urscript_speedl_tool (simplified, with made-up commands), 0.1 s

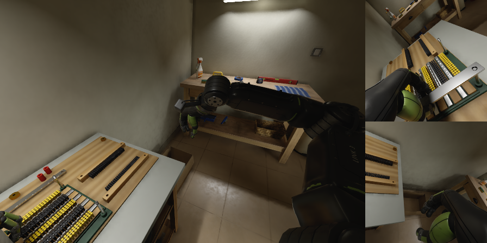R 26 328 438, 0 100 -1, -50 1 87, 30, tips 15 24 124, 24 69 125, 6 69 125, -10 40 66, -21 39 59. L -467 469 138, 3 100 -1, -43 0 -90, 16, tips 15 -31 124, 22 -62 125, 6 -62 125, -10 -43 56, -22 -42 51. Base. Camera 590, 0 54 84, 100 0 0

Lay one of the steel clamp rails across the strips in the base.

right: speedl(in_tool([0.000, 0.000, 0.000, 0.00, 0.00, 0.00]), a=5)
right: rq_move(175)
right: set_thumb([0.000, 0.000, 0.000])
right: set_index([0.000, 0.000, 0.000])
right: set_middle([0.000, 0.000, 0.000])
right: set_ring([0.000, 0.000, 0.000])
right: set_little([0.000, 0.000, 0.000])
left: speedl(in_tool([-0.002, -0.006, 0.012, 0.02, -0.01, 0.01]), a=5)
left: rq_move(252)
left: set_thumb([0.000, 0.000, 0.000])
left: set_index([0.000, 0.000, 0.000])
left: set_middle([0.000, 0.000, 0.000])
left: set_ring([0.000, 0.000, 0.000])
left: set_little([0.000, 0.000, 0.000])
set_base([0.000, 0.000, 0.00])
